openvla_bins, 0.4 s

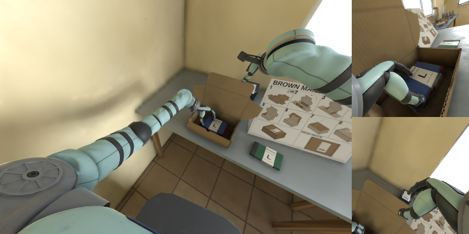R 264 -157 462, -9 32 94, 54 -78 32, 40, tips 12 13 105, 17 66 105, 3 65 105. L 181 24 702, 28 87 40, -90 39 -22, 55, tips 14 -5 104, 18 -73 105, 4 -72 105. Base. Head 21 44. Camera 607, -3 -66 -75

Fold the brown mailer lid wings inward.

131 122 143 128 129 127 120 128 129 128 128 127 128 128 128 128 128 129 129 128 128 128 173 126 128 128 128 128 128 128 128 128 128 128 128 128 128
